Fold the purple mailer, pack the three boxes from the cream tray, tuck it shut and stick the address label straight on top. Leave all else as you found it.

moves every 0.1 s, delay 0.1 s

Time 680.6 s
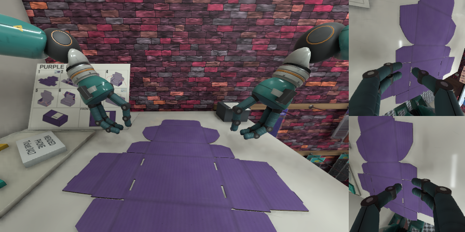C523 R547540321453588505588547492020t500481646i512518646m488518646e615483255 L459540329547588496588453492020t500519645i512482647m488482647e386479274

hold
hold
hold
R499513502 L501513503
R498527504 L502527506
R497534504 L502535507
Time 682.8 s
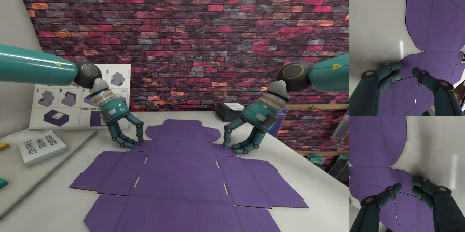C523 R548556326454589505588546491020t500481646i512517646m488517647e610492258 L468557335546589496588454492022t500519645i512480647m488479647e397489280

R517502512m500501501 L524502510i500504500m500505500
R517502512i500502501 L524502510
R517502512m500502501 L524502511i500505500m500505500
R516502511 L523502510m500506500
R510502508i500503501m500502501 L516502506
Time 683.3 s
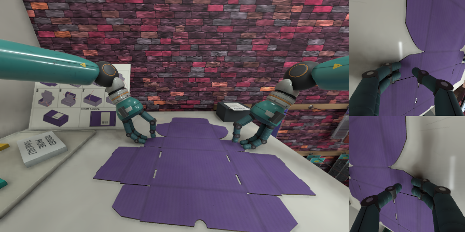C523 R558556331454588505588547491019t500481646i512517647m488517647e609492259 L477557340546589496588454493021t500519645i512481647m488481647e407490284

L510502502i500505499m500505499
Rm500503501 Lm500505499
hold
R499501500 Lm500505499
R497496500 L505502500
R494490500 L504502499
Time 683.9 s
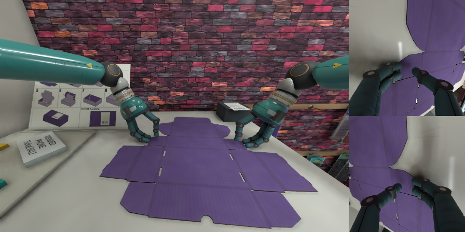C523 R559556332454589505588547492021t500481646i512519647m488519647e609491259 L478557341546589496588454492020t500519645i512482647m488482647e408490285

R491484500500499500500 Lm500504499
R489481501500499499500m500497499 Lm500503499
R487482501i500495499m500495498 Li500502499
R484484501500500502500i500493498m500492498 L503501499
R483487501500500509500i500491498m500490497 L502501499m500503499
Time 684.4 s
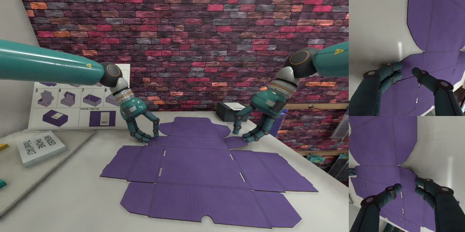C523 R555548332456590505589545492028t500481646i512525649m488525648e609487261 L478557341546589496588454492019t500519645i512483646m488483647e407490284

R482490500501499516500i500489497m500489497 L501501499i500502500m500503499
R481496500501499520500i500490497m500489497 L501502500m500503499
R481502500500500520500i500494499 L500502500i500501500m500502499
R483507500500500514500i500500501m500500501
R485510500500500507500i500505503m500504503 Lm500499500
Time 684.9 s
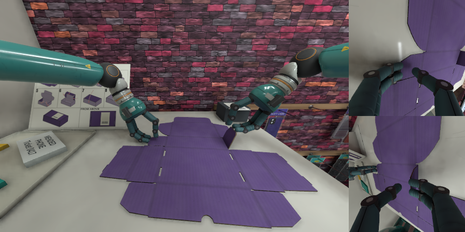C523 R547543333433574506574567493011t500481646i512509643m488509643e609494258 L478557340547588496588453492017t500519645i512485646m488485646e407491284

R483512500500500498500i500509504m500508504 Li500498501m500498501
R481513501499500491500i500511505m500511505e490493512 Li500498501m500498501
R478507502499500488500i500505502m500508503 Li500497501m500497501
R480510501499500488500m500506501 Li500497501
R482512501499500489500i500501500m500505501
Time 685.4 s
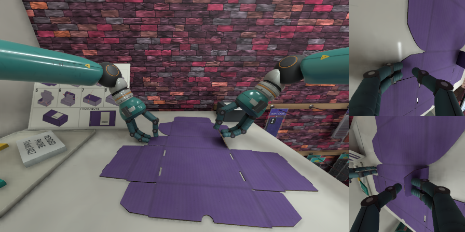C523 R537548334441581505580559492020t500481646i512517647m488518647e603491264 L478557340547588496588453492018t500519645i512484646m488483646e407490284

R486514501499500491500m500503500 Li500497501m500498501
R489516501500500493500 Li500497501m500498501
R493516501500500495500 L501501500m500498501
R497511500500500497500m500499500 Li500497501
Ri500501500
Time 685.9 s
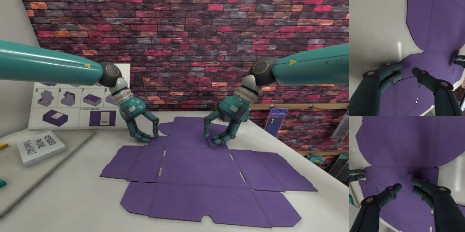C523 R532554334453588505588547492020t500481646i512516646m488518646e597491268 L478557341547588496588453492020t500519645i512482647m488482647e407490285

Ri500503501
Ri500504501m500504502
Ri500505502
Ri500506502m500505503 L502502500
R497506500 L504501500
Ri500507502m500506503 L503495500
Rm500506504 L503488500
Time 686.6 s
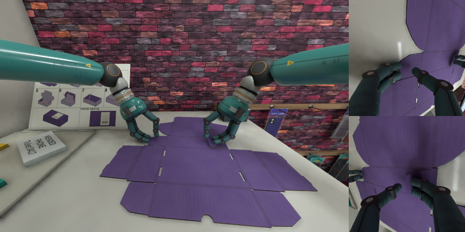C523 R532555335454589505588546492018t500481646i512515645m488516645e597491269 L478556341546588496588453492022t500519645i512480647m488480647e407490285

Ri500508503 L504483501500500501500i500501500
Rm500507504 L507482500m500502499
Ri500508503 L510483500500500501500i500503499m500503499
L513484500500500499500i500504499m500504499
Ri500508503 L515486500499500492500i500505499m500505499
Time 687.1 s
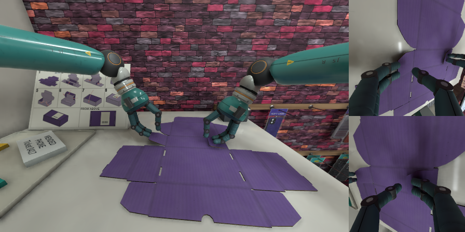C523 R532554335454589505588546492019t500481646i512517646m488517646e597491269 L481548340545589496589455492024t500519645i512478648m488478647e408485286

Rm500507503 L515489500499500484500m500506498
Ri500508502m500507503 L515496500499500481500i500506499
L516500500499501481500m500503499
L516505500499501486500m500500501
Ri500509502 L514510500499500493500i500496502m500497502
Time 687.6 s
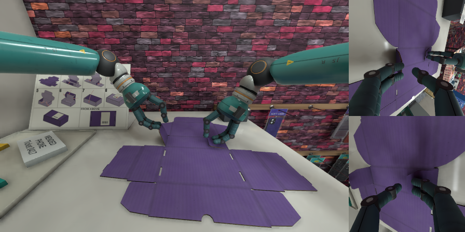C523 R532554335454589505588547492020t500481646i512517646m488517646e597491269 L489543339567574494574433493014t500519645i512489644m488488644e406493284

Rm500508503 L516512500500500502500i500493503m500493503
L519514500500500510500i500489504m500490504
L522511500501500512500i500491503
R498508499 L521510500501500512500i500494501m500498500
Ri500509503 L517513500501500511500
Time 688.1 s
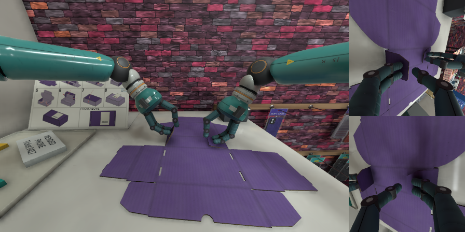C523 R532554335454589505588547492020t500481646i512517646m488517646e597491269 L499548338559580495580441492020t500519645i512481647m488482647e416491288

Ri500509503m500508504 L514514500501500510500
Ri500509503 L510516500501500508500
R498506499 L507514500500500505500
R499491500m500508503 L503494501i500500501
R500473499 L499471501500500501500i500500501
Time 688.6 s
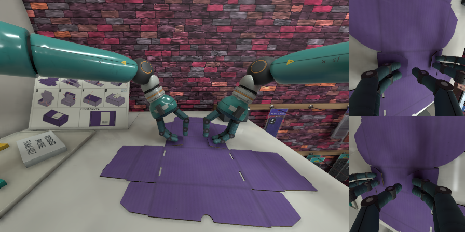C523 R532553335454589505588546492022t500481646i512520648m488519648e597490269 L504554338547588496588453492021t500519645i512480647m488482646e424489290

R507457499i500501500 L493456501
R514455495i500494498m500497498 L487456496i500502499
R519471481i500493498m500494498 L478471483i500502499e469480494
R522486467m500494497 L472487471i500502499
R523495460i500497499 L470496464499500500500
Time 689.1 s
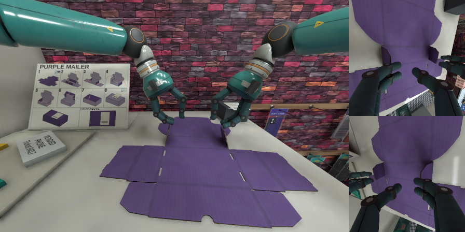C523 R538535329454588505588547492023t500480646i512520647m488521648e609480262 L497535334547588497588453492021t500519645i512481647m488482646e410478288

R523498458m500498499 L471499461
R522505457 L473505460
R520511457 L475511460
R518516458 L476515460
R517517458 L477517460
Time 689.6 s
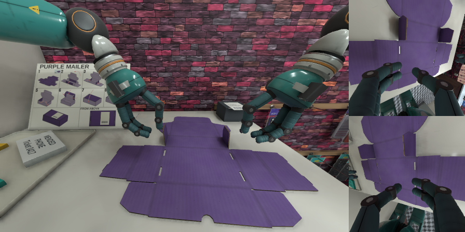C523 R549537305453588505588547492021t500480646i512518647m488518646e625477243 L482537313547588497588453492020t500519645i512482646m488482646e389476277

R517517458 L477518461
R517517459 L477517462499500500500
R514514466 L482514469
R510510476 L487510478
R505506488 L493506489
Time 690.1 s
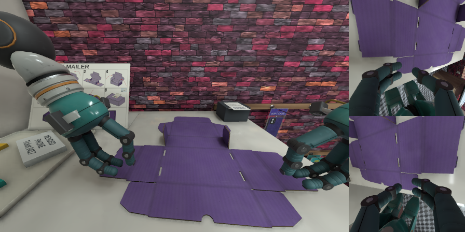C523 R557545285453588505588547492021t500480646i512518647m488518646e633474227 L470545294547588496588453492020t500519645i512482646m488482646e377476265

R502503497499500500500
hold
hold
R498515500 L503515500e504506504
R496529501 L506529500e507514506
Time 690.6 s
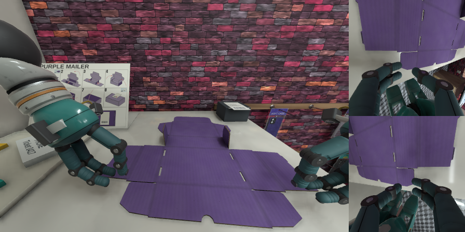C523 R558546283453588505588547492021t500480646i512518647m488518646e633475227 L469547293547588496588453492020t500519645i512482646m488482646e377477265

R496528501 L506528500e507516505
R497518501 L504517500e504511503
R496509500 L505509499e504506503
R493503500 L507503499e504504504
R491502500 L509501499e505503505
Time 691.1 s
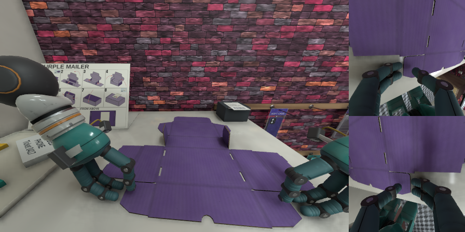C523 R556557284453588505588547492020t500480646i512517646m488517646e631481230 L472557292546588496588453492020t500519645i512483646m488482646e380483268

R491502500i500502501 L508501499
R494501500m500502501 L505500500i500499501m500499501
L504501500
Rm500500501
Lm500502500
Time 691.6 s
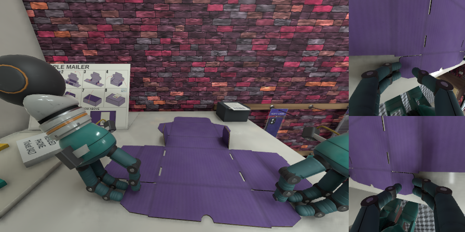C523 R554556284454589505588546492022t500480646i512519646m488519646e631481231 L474557292546589496589454492021t500519645i512481646m488481647e381483269

R496501500m500499501
R496496500e500495502 Li500502501
R496489500i500499501 L504502499
R494483500500499500500m500497500 Lm500502501
R492481501i500496499
R488482501500500500500i500494498m500494498 L503502499m500503500
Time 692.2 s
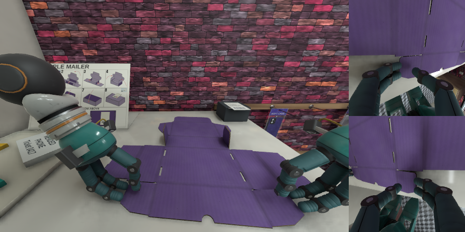C523 R553550284455589504589545492025t500480646i512523648m488523649e631477232 L474557292545589496589454492021t500519645i512481647m488481647e381483269

R485483502500500502500i500493498m500493498 Li500502500
R484486501500500509500i500492498m500491498 L502503499
R483490501501500516500i500491497m500490497 L501503500i500503500
R482495501501500520500i500491498 L500502500
R482500501501500520500i500495500m500495499 L500502500i500502500
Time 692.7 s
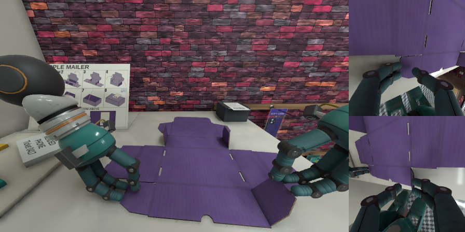C523 R546543285441580505580559493015t500480646i512512644m488512644e632477230 L474557292546589496588454492019t500519645i512483647m488483647e381483269

R484505501501500515500i500501502
R485509501i500505503m500505503
R483511501500500498500i500510504m500508504 Li500499500
R481512501499500491500i500513505m500510504 Lm500499500
R479509502499500488500i500509502 Li500498500
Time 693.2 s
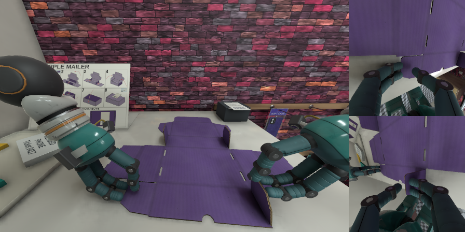C523 R537546285435576506576565493018t500481646i512516647m488515646e629483234 L474557292546589496588454492018t500519645i512484646m488484646e380483268

R480510502499500488500i500504501m500504501
R482512502500500489500i500502500m500502500 Lm500499500
R485513501500500490500 Li500498501
R489515501499500493500e486506518 Lm500499500
R493516501499500495500 L501501500i500498501m500498501
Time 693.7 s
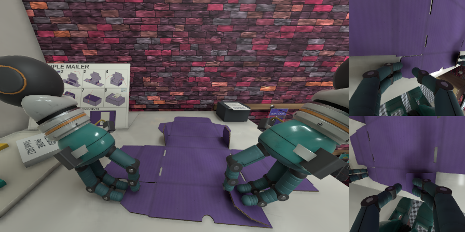C523 R528553286451587504587549492021t500481646i512519647m488518647e621487247 L474557292546589496588454492019t500519645i512483646m488483646e381483268

R497511500
Ri500502501 Li500498501
hold
Ri500504502m500503502 Li500498501
Rm500504503
Ri500505503m500505503 L503502499
L504500499
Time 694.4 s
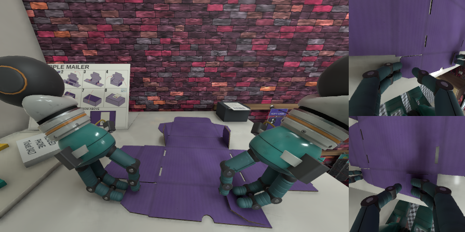C523 R528555286454588505588547492018t500481646i512516645m488515645e619487249 L474557292546589496588454492020t500519645i512482646m488482647e381483269

Ri500506504m500506503 L504495499
R498506499m500507503 L503488499
Ri500507504 L504483500500500500500
Rm500508503 L507482500500500501500i500502499m500503499
Ri500508503 L511482500i500503499
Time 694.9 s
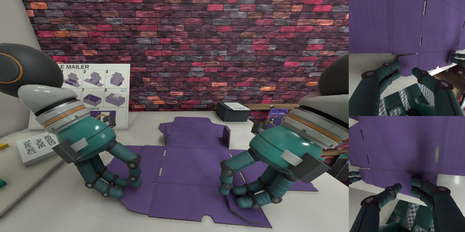C523 R528554286454588505588547492018t500481646i512516646m488516646e620487249 L475552292545589496589455492023t500519645i512479648m488479648e381480270

Ri500508503m500509502 L513483499500500498500i500504499m500504499
L515486499499500491500i500505499m500506498
Ri500509503 L515489499498500484500i500506498m500507498
Rm500509503 L517494499498500481500i500507498m500507498
L517499499499500481500i500504500m500505499
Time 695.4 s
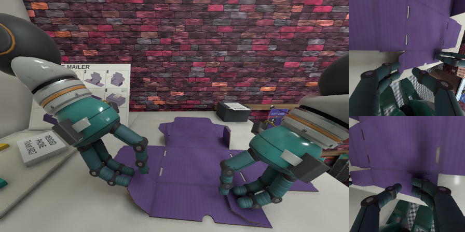C523 R528554287454588505588547492020t500481646i512517646m488517646e620487249 L481544292557582495582443493019t500519645i512483645m488483645e380481268

Rm500509503 L516504500499500486500m500500501
L514509500499500492500i500496503m500496502
Ri500509504m500510503 L517511500500500502500i500492504m500493504e514505514
L519513499500500510500i500488505m500489505
Ri500510504m500511503 L522509499501500512500i500492503m500495502
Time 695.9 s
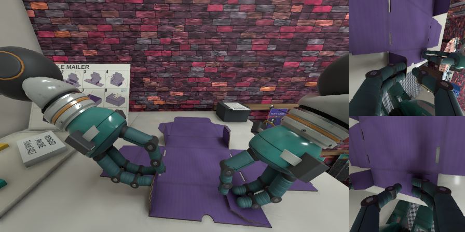C523 R528554286454588505588547492019t500481646i512517646m488517646e620487249 L490546291566575494575434493017t500519645i512485646m488485646e385486272

L520511499501500512500i500494501
L517512500501500511500m500499500
Ri500510504 L514513500501500510500
Rm500511504 L510516500501500507500i500499500
Ri500511504 L507516500500500505500
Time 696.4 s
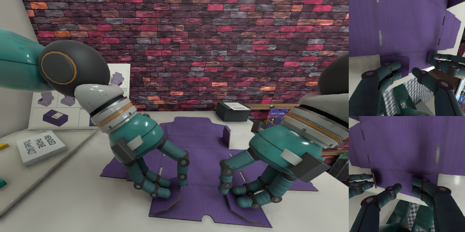C523 R528554286453588505588547492020t500481646i512517646m488517646e620487249 L499552290550587496586450492022t500519645i512479648m488482647e399488281

Rm500512504 L503511500i500501500
Rm500511503
Rm500511503 Li500498502
Lm500497501
R500506499t500497500i500514503m500515502 L502502500t500504500i500492502m500492501
R500490499t500488500i500524502m500525501 L502487500t500505500i500489502m500490501
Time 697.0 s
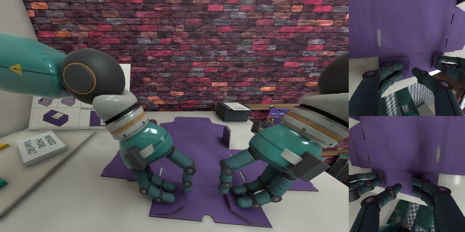C523 R528554287453588505588547492021t500480646i512518647m488518647e620487249 L500555290546589496588454493018t500519645i512484645m488484646e401489282

R502472500t500481499i500532500m500533499 L500469500i500489502m500489501
R506457502501500499500t500484500i500531497m500524498 L495458501i500492501m500496500e492471500
R510456503502500497500i500509498m500503499 L489461503500501501500i500499500m500501500
R505473511504501492500i500494499m500493500 L488473514500501506500i500503499
R497492520506502487500t500499500i500488500m500491500 L490485528500500510500i500504499
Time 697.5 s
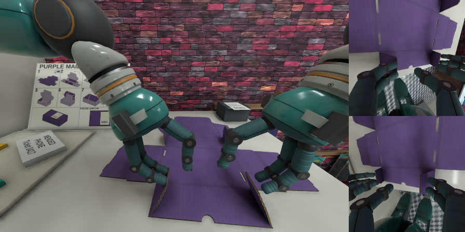C523 R531537287457590507590544493069t500461646i512549647m488546647e621476250 L497538291545589496589455492033t500524645i512473647m488476647e398476283

R493502525507503484500i500491500 L492493537500500513500
R493504525508503483500m500497500 L492498541501500514500i500502500
R493503524509503484500 L494500541501500514500
R492504524509503484500e467494527 L495501541500500513500
R492507524509502483500 L496503542498501511500
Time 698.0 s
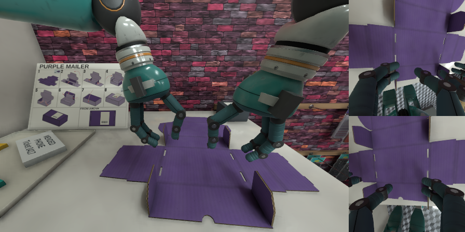C523 R528537301485597522598517492061t500461646i512539647m488538647e605474266 L493535311523597497597477492030t500524645i512477647m488477647e411470289

R493511524508502484500 L497504543496501508500
R494525519507502487500 L499506543494500506500
R496536513505502491500 L500505542494500506500
R498537506503501495500 L500504535496500504500
R500530502 L500503525497500503500
